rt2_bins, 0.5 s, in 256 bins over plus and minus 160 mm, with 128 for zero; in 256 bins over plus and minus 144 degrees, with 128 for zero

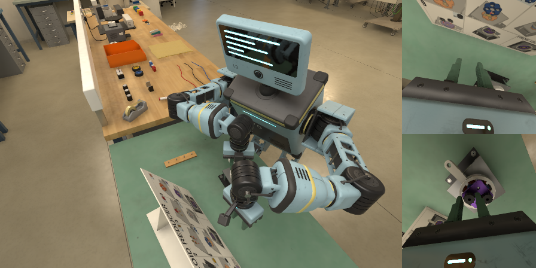R 390 58 114, 1 1 -100, -63 77 0, 28. L 579 213 163, 0 0 -100, -17 -99 0, 34. Base. Camera 860 370 809, -50 -54 -68, -70 71 -5

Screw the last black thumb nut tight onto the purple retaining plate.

0 128 128 128 128 128 143 224 128 128 128 128 128 128 175 128 128 128
